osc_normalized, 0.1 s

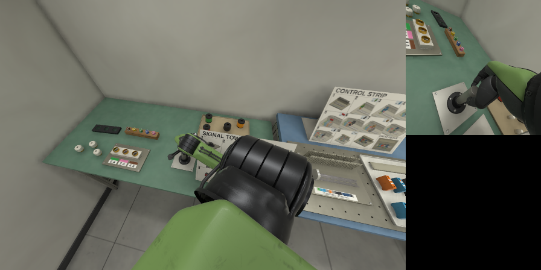R 402 -274 123, 0 0 -100, 90 -44 0, 15, tips 14 26 124, 17 68 125, 7 45 70, -10 42 62. Base. Head -52 54. Camera 94 -59 753, 36 -46 -81, -79 -61 0

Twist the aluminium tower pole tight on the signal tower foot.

[0.000, 0.000, 0.000, 0.000, 0.000, 0.000, 0.83, -0.025, 0.020, 0.001, 0.025, -0.019, 0.000, 0.000, 0.000, 0.000, 0.000, 0.000, 0.000, 0.000, 0.000, 0.000, 0.000, 0.000]
